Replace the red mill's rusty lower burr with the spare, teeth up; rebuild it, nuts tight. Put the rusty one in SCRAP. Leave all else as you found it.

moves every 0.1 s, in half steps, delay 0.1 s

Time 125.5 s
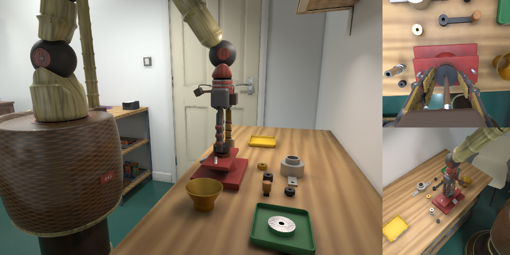C513 R524553437500600500465500406054e452404440

R498394500
R498386500
R500390500
R498408500
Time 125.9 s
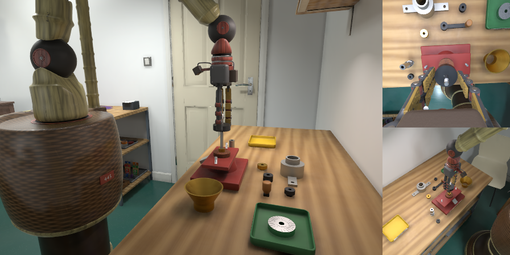C513 R524531437501600500465500406054e441395441

R500426502
R512452512
R527472529
R549498555
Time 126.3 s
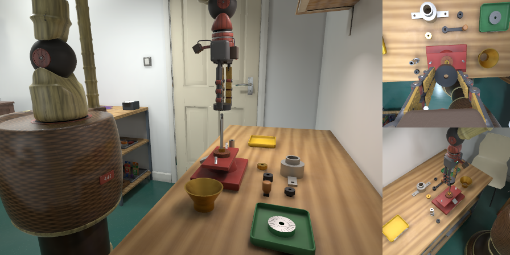C513 R525521439501600500465500406054e439393442

R568516576
R578536588
R578552590
R572568584
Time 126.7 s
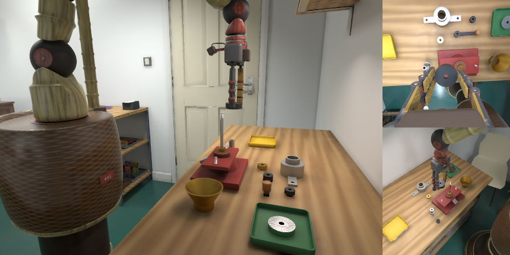C513 R539526454499600499465499406054e453402449

R564582575
R555598565
R547608553
R535614541
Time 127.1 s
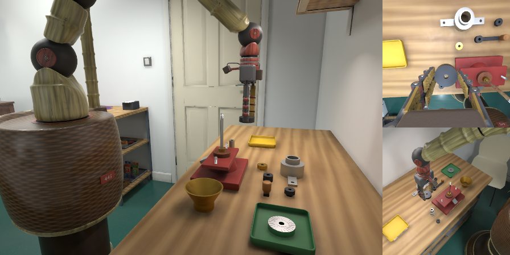C513 R554548470499600499465499406054e469417456

R525614529
R512600516
R504578506
R500548500
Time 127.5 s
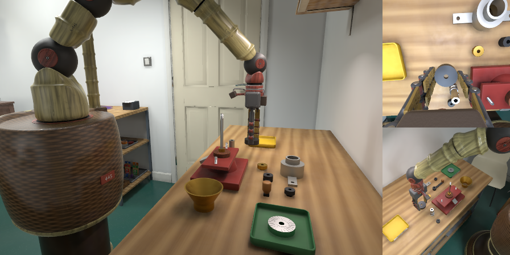C513 R558567475500600500465500406054e479431460

R498528498
R498510498
hold
hold
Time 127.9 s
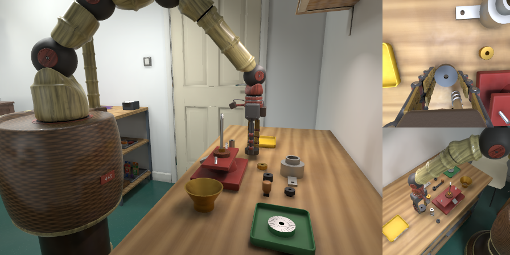C513 R558574475500600500465500406054e480434460

hold
R496506498
R494516498
R494520498
R498514500500500498515
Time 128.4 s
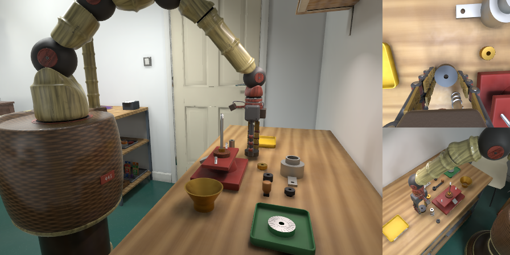C513 R558577475500600500465500406054e481436460

R498506500
R496500500
hold
R496496498
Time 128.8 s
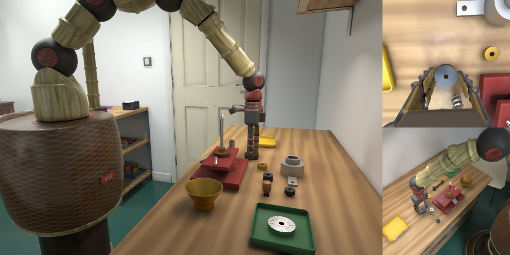C513 R558578475501600500465500406055e481436460

hold
hold
hold
hold
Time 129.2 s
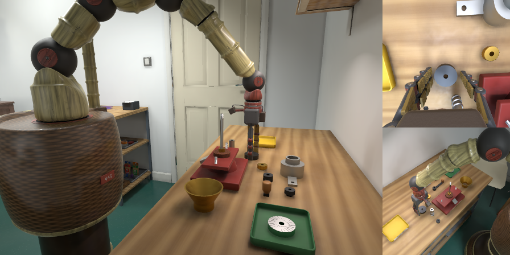C513 R558578475501600500465500406069e481437460

hold
R498468500
R496434498500500500466
R496396496
R486376490
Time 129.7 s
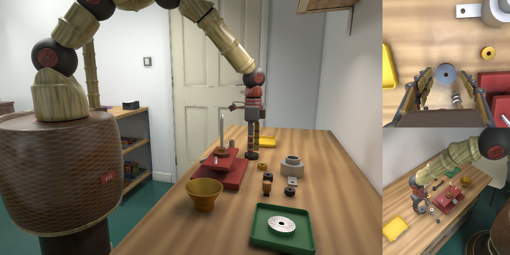C513 R558571475501600500465500406069e477429460

R480364480
R469366467
R455376451
R445386439
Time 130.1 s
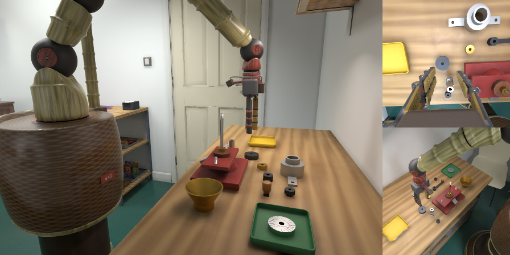C513 R553545470502600500466501406044e465412455

R434402426
R424416418
R416434410
R414450406
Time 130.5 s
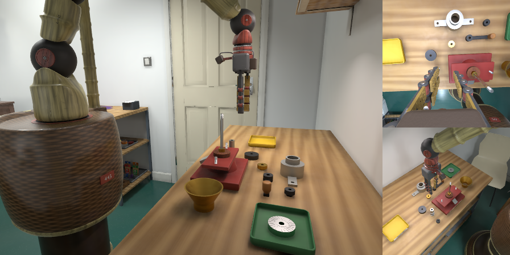C513 R540527455502600500466501406035e448398447

R420472414
R434490426
R455506451
R473522471
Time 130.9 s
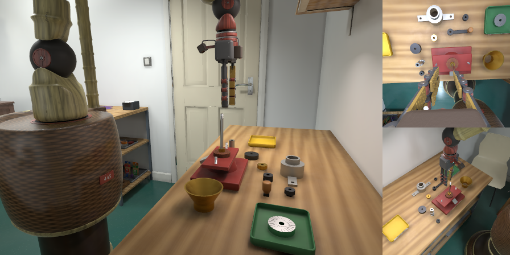C513 R525522439502600501465501406035e438393441

R486548488
R494572494
R498588498
R498586500
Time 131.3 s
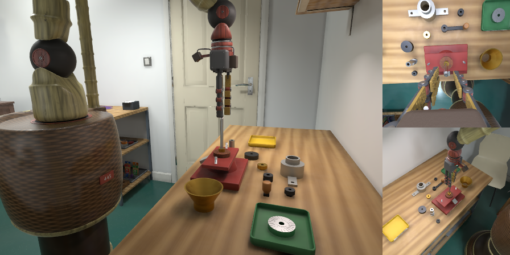C513 R524533437501600500465500406035e444397440

R496568500
R494542500
R496518498
hold
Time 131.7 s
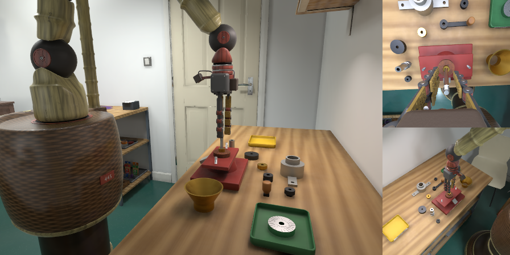C513 R524546437501600500465500406035e450402440

hold
hold
R498508500
R496522500
